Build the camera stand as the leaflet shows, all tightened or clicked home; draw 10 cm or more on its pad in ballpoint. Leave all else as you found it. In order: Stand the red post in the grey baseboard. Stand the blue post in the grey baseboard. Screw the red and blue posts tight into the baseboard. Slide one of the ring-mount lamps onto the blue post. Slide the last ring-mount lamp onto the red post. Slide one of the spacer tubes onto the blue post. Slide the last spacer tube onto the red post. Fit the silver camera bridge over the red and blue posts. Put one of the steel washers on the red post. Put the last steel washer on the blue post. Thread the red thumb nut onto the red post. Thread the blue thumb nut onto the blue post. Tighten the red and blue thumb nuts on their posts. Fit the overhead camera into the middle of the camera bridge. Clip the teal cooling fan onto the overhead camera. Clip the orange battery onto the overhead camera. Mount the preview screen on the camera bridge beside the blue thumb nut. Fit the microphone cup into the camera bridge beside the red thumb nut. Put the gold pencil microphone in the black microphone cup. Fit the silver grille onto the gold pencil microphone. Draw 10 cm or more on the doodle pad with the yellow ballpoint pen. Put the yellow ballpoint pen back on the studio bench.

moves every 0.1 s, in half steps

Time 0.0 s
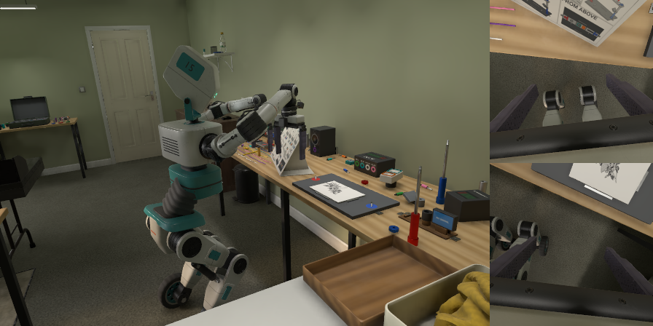C517 R540591569500600500561500421128e501545508 L515607666500600500561500421128e454555707

hold
R500496500 L500496500
R500488500e500488500 L500488500e500488500
R500476500e500476500 L500478500e500476500
R500466500e500466500 L500466500e500466500
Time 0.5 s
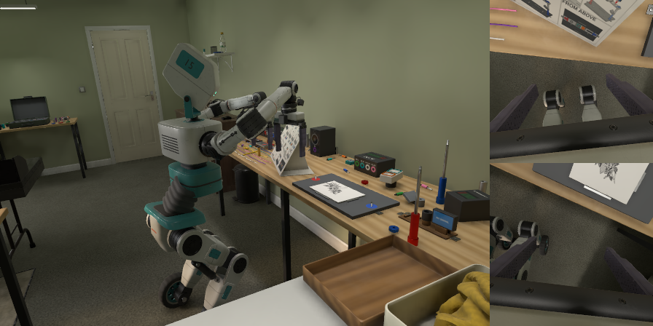C517 R540588569500600500561500421128e501542509 L515604666500600500561500421128e454553707

R500458500e500460500 L500458500e500460500
R500448500e499452502 L500448500e500454498
R500454500e499456502 L500452500e500456498
R500460500e500462500 L500460500e500460500
R500462500e500462500 L500462500e500460500
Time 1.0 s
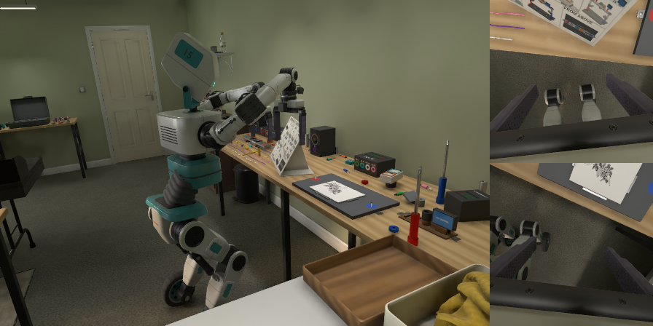C517 R540575569500600500561500421128e501531509 L515591666500600500561500421128e454541707

R500462500e500462500 L500462500e500462500
R500464500e500464500 L500464500e500464500
R500466500e502464500 L500466500e500464500
R500462500e500462500 L500462500e500462500
R500462500e500462500 L500462500e500462500
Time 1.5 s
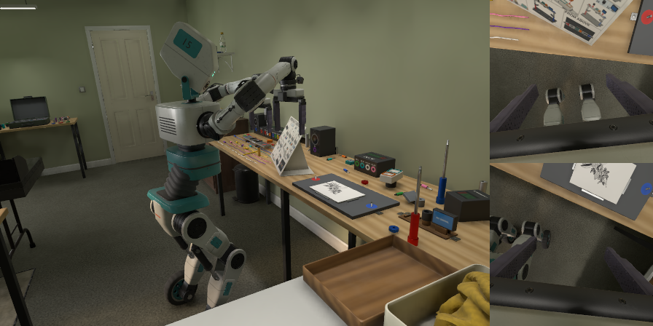C517 R540564569500600500561500421128e501520509 L515580666500600500561500421128e454531707

R500462500e500462500 L500462500e500462500
R500464500e502462500 L500464500e500464500
R500462500e500460500 L500462500e500462500
R500462500e500460500 L500462500e500460500
R500460500e500460500 L500460500e500460500
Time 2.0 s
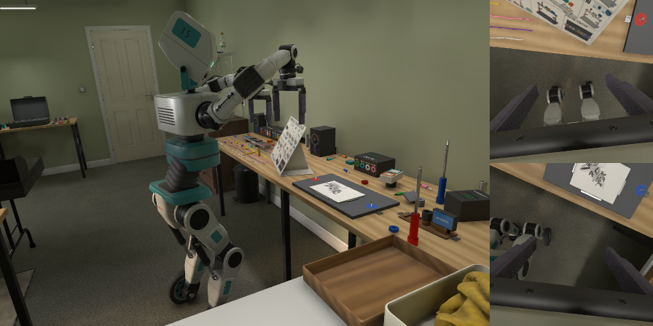C517 R540554569500600500561500421128e500510509 L515570666500600500561500421128e454520707

R500460500e502460500 L500460500e500460500
R500460500e502460500 L500460500e500460500
R500466500e501462498 L500466500e500462502
R500476500e501470498 L500476500e500470502
L500488500e500484502
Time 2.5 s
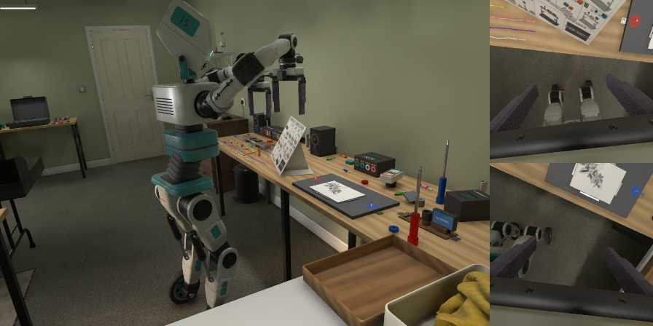C517 R540545569500600500561500421128e501499508 L515561666500600500561500421128e454510707

R500498500 L500498500
hold
hold
hold
R500498500 L499498502
L485498514500496500500
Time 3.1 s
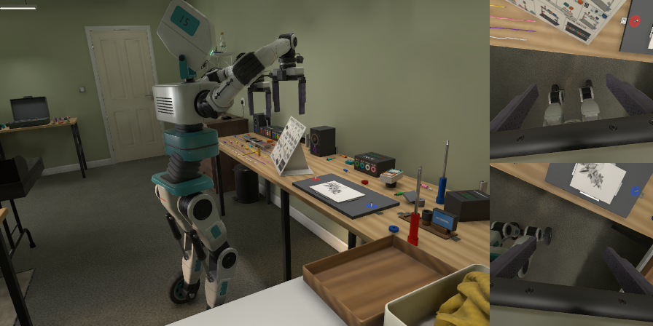C517 R540545569500600500561500421128e501499508 L514561666500600500562500421128e454509708

L466498531500494500500
L447500552500490500500
L434500566500486500500
L427498572500484500500
L423498572500484502500e418490561
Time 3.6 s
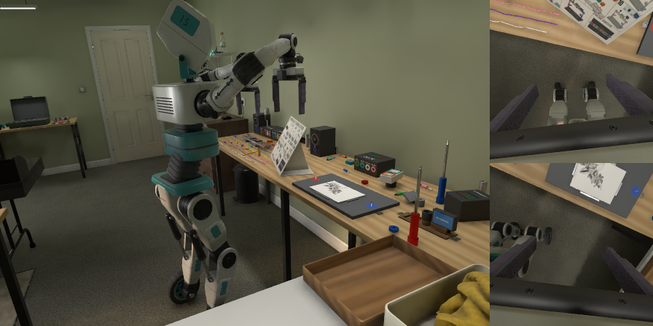C517 R540545569500600500561500421128e501499508 L498561682501600500570499429128e440510723

L424498574500484502500e410480553
L424498574499484502500e407492550
L424498574499484502500
L424498574500484502500
L424498574500484502500
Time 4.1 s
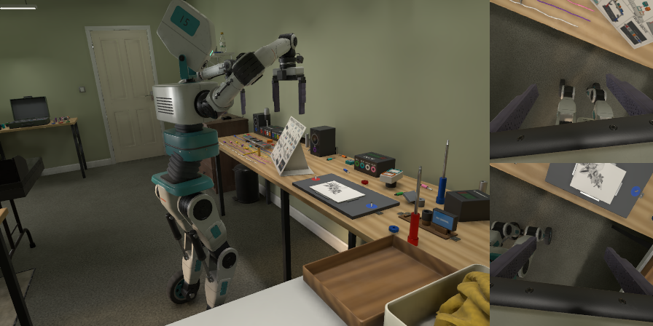C517 R540545569500600500561500421128e501499508 L477561703500600500581499441128e414510737

L424500574500484502500
L422500575500484502500
L424498574500484502500e406516511
L424498574502484501500e408516504
L423498572502484501500e413520499
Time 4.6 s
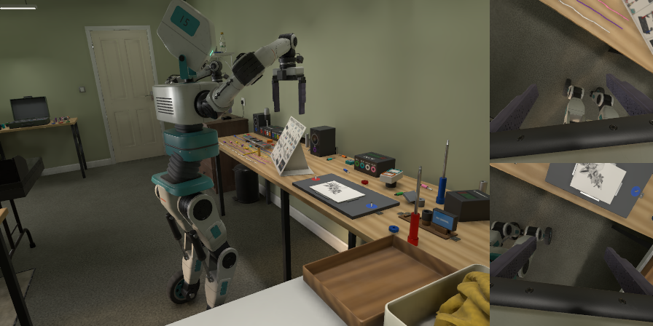C517 R540545569500600500561500421128e501499508 L455560723501600500589499454128e388515741

L423500572500484502500e418520493
L424500574500486502500
L427498572500486502500
L432498566500486500500
L447500552502488500500
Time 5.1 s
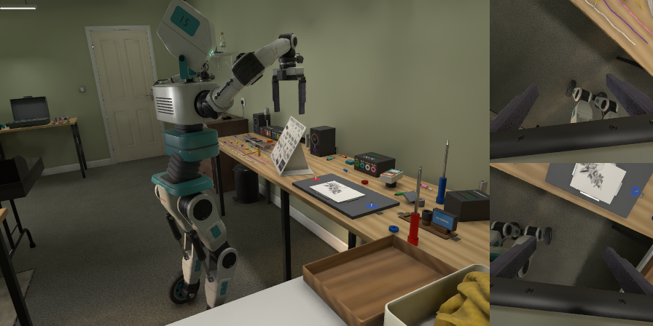C517 R540545569500600500561500421128e501499508 L436560742501600499594499466128e368522738

L463500536502492501500
L482500519500496502500
hold
L500500500
hold
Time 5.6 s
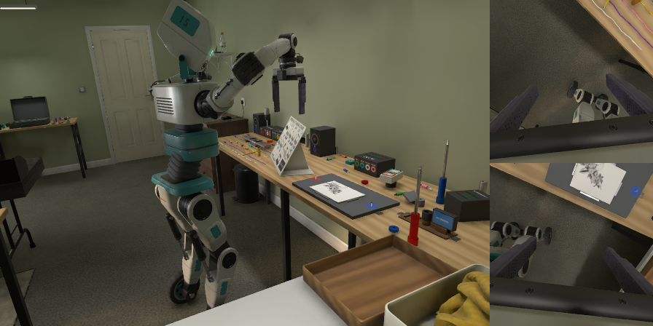C517 R540545569500600500561500421128e501499508 L432560746500600500595500469128e364523737

hold
hold
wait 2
R501502498502502501500
R501506496504506501500
R502508493504508501500
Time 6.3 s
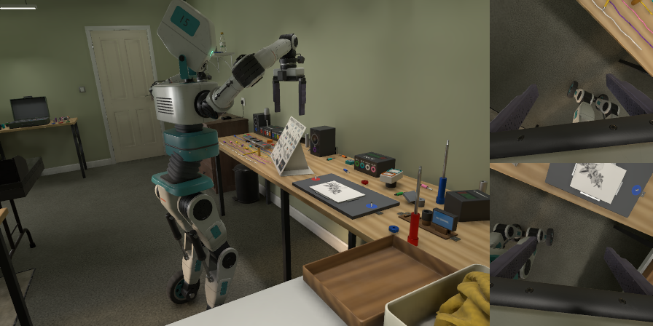C517 R540546568500600502559502419128e501501508 L432560746500600500595500469128e364523737

R502510493505508503500
R502512493505510503500
R504514493507512504500
R503516495509512504500e499528488
R503520497510512506500e501534487
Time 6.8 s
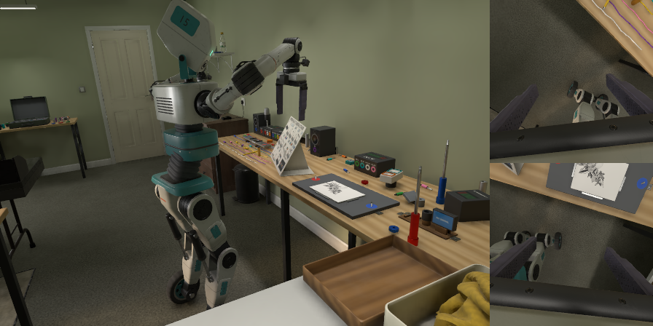C517 R541549567496599510550510414128e500506505 L432560746500600500595500469128e364523737

R503522497508514506500e503536489
R504522501508514508500e508538492
R503524505510512508500e509538494
R504526509510512508500e511542495
R503526514508512508500e514540499
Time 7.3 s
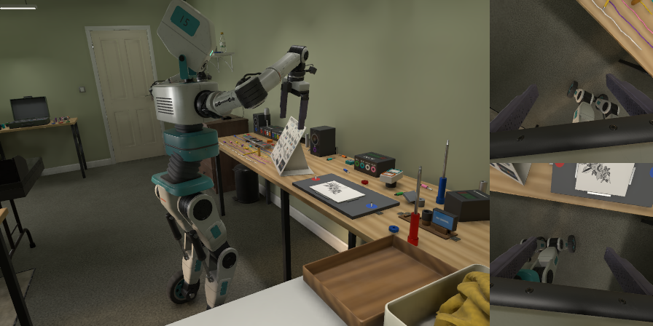C517 R542556568491598520538522410128e502517502 L432560746500600500595500469128e364523737

R502526518508510508500e515538501
R504526524506510509500e519538503
R505524528506508509500e525536508
R503524530504506509500e530534513
R504520534502504508500e531524517
